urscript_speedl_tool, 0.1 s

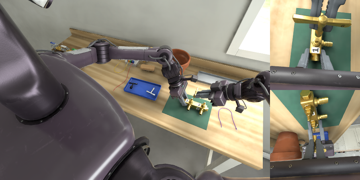R 248 555 404, -64 63 44, -57 0 -83, 5. L 207 637 428, 41 89 -22, -48 0 -88, 28. Base. Camera 659, -7 77 63, 100 9 0

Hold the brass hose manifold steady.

speedl(in_tool([0.019, -0.002, 0.028, -0.04, 0.00, -0.02]), a=5) # right
rq_move(255) # right
speedl(in_tool([0.000, 0.000, 0.000, 0.00, 0.00, 0.00]), a=5) # left
rq_move(255) # left
set_base([0.000, 0.000, 0.00])
